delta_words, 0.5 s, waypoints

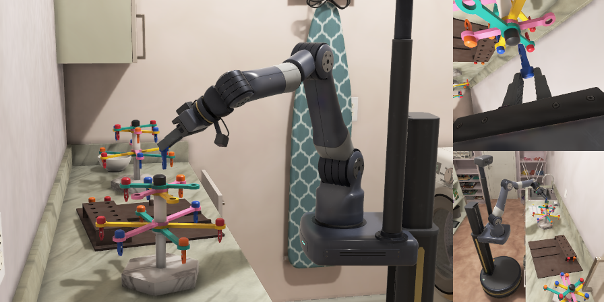R -145 272 1483, -73 62 29, -38 -1 -92, 21. Base. Camera 633, 0 19 98, 100 0 0

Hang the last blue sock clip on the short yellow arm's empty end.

R right 24 down 49 near 51 tipnear 1 close 21 B500500500
